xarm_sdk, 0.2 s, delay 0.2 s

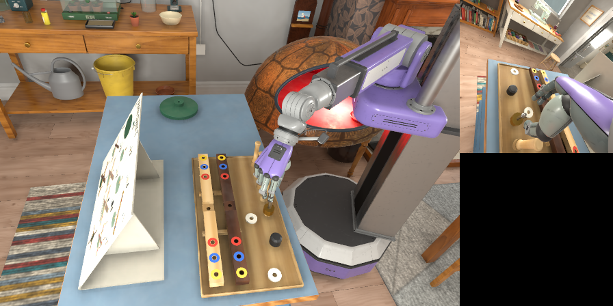R 397 604 115, -3 1 -100, 32 95 0, 43, tips 15 19 122, 24 76 123, 6 77 123, -9 32 79, -18 32 70. Camera 427 1177 730, 13 -73 -67, -97 -24 8
arm.set_servo_cartesian([397.0, 603.9, 114.9, -179.7, -2.0, 161.1])
arm.set_gripper_position(390)
arm.move_thumb(15.0, 18.8, 122.0)
arm.move_index(23.8, 76.4, 123.1)
arm.move_middle(6.5, 76.6, 122.9)
arm.move_ring(-9.0, 31.6, 78.5)
arm.move_little(-18.3, 32.2, 70.3)

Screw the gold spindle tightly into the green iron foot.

arm.set_servo_cartesian([392.8, 602.4, 102.1, -180.0, 0.0, 162.8])
arm.set_gripper_position(391)
arm.move_thumb(14.3, 18.1, 122.0)
arm.move_index(23.8, 76.3, 123.1)
arm.move_middle(6.5, 76.4, 123.0)
arm.move_ring(-9.1, 31.4, 77.6)
arm.move_little(-18.0, 32.6, 71.1)
